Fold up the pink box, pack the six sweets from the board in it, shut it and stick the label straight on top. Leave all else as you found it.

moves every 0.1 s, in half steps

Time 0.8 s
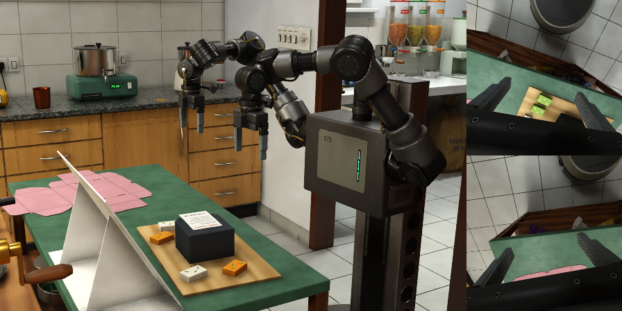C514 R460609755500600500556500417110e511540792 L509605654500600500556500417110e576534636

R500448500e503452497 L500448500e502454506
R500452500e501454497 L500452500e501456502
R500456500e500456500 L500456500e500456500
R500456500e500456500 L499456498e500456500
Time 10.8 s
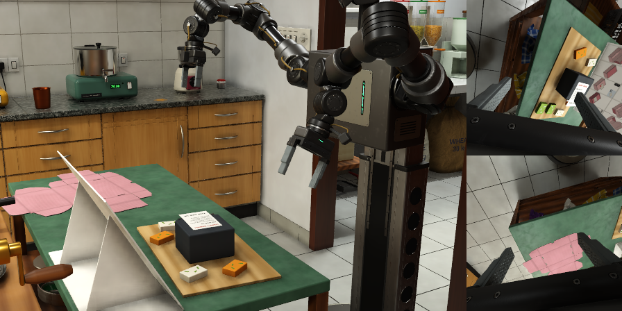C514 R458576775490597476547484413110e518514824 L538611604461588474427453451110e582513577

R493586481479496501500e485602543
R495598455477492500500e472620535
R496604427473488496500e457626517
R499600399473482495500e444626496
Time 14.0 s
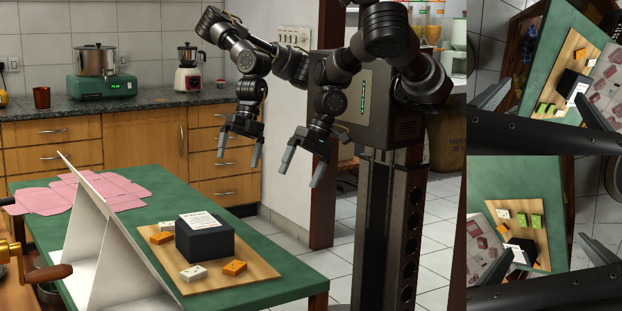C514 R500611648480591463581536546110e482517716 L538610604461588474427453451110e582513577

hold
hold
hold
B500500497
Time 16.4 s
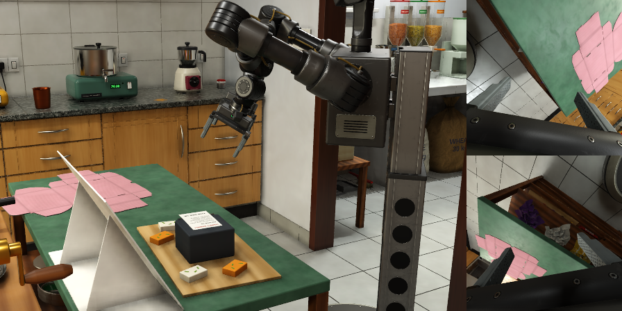C514 R495611756459591493587536465110e532516810 L485611699455588513415453525110e493513644

B500500416
B500500418
B500500420
B500500422
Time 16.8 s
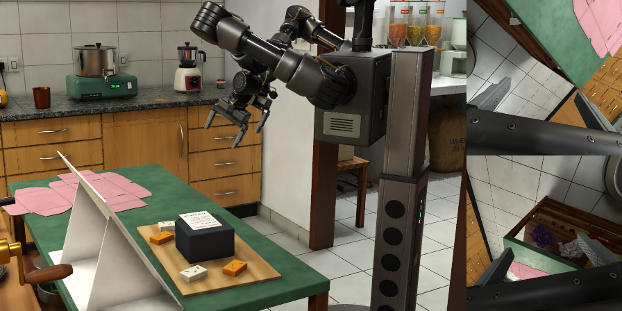C514 R510611782458591503576536445110e560516826 L487611729459588524424453545110e481513675

B500500427
B500500431
B500500435
R499500498 L499500498 B500500440
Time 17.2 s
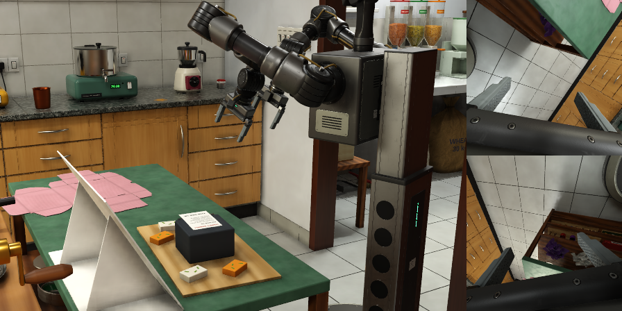C514 R525611799460591510564536433110e586516834 L493611751464588531434453558110e477513702

B500500446
B500500451
B500500457
L499500498 B500500463
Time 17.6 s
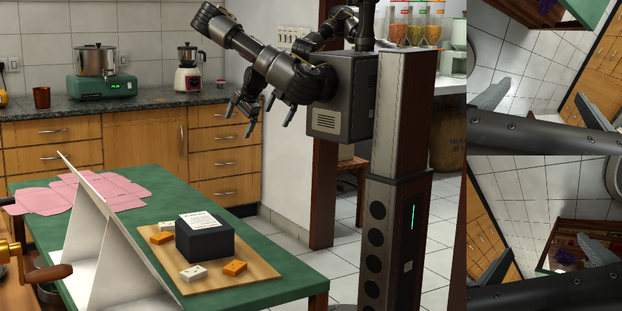C514 R541611812462591517553536423110e605517836 L501611770470588536444453568110e478513722

R499500498 B500500469
L499500498 B500500477
B500500483
R497498497500498500500 L499498496 B500500490
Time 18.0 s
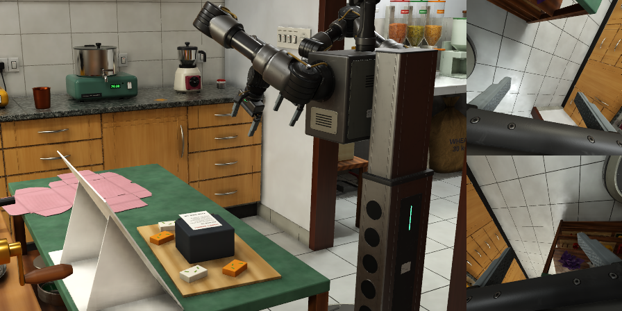C514 R548611816463591519548536420110e615517836 L506611777472588538448453572110e480513732

hold
hold
R500500500
hold
hold
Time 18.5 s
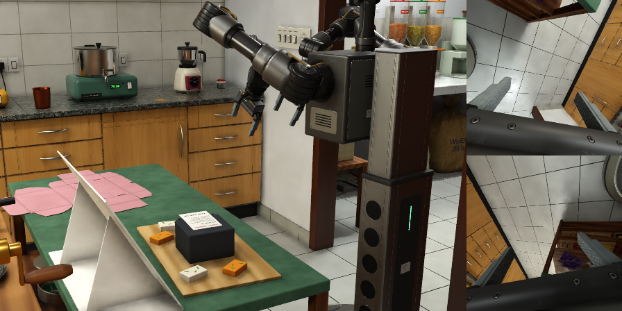C514 R548611816463591519548536420110e615517836 L506610776472588538449453572110e480513732

B501500500
B506500500
B513500500
B521500500
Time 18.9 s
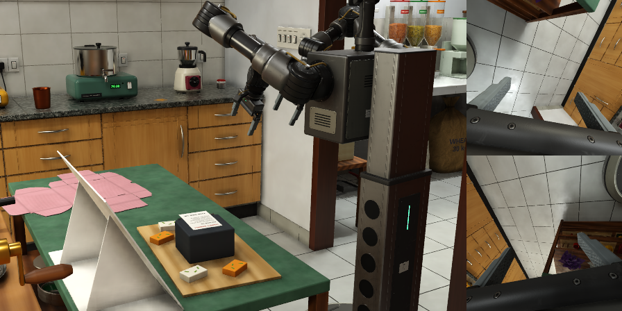C514 R547610818463591519548537420110e614517838 L505610778472588538449453572110e478513735

B528500501
B536500501
B543500501
B548500501
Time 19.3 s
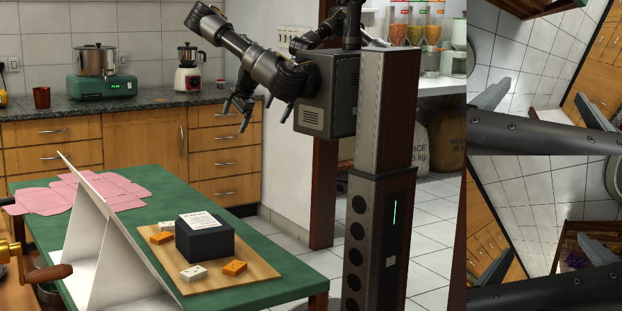C514 R538610830463591519548536420110e605517850 L496610790472588538449453572110e470513746

B554500502
B559500502
B564500502
B568500502
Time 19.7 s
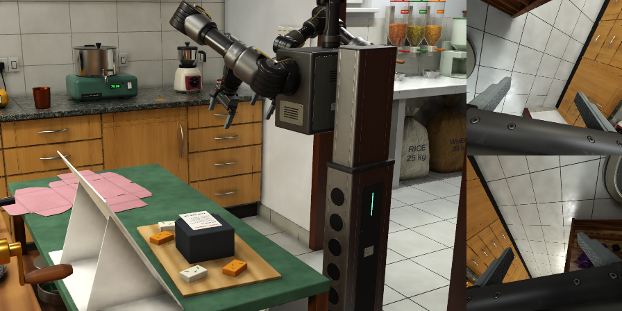C514 R523610850463591519548536420110e590517870 L481610810472588538448453571110e455513766

B570500502
B572500501
B573500501
B574500502
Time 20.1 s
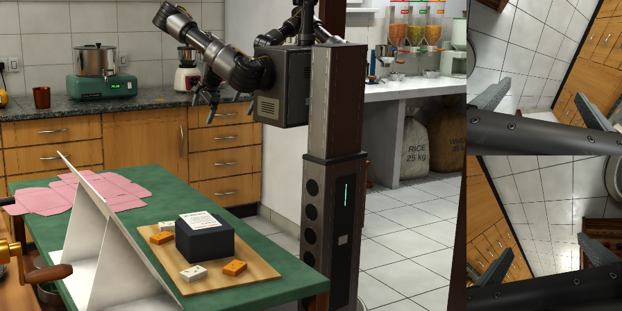C514 R504610874463591519549536421110e572517895 L462610834472588538448453571110e437513790

B572500502
B570500502
B568500502
B565500502
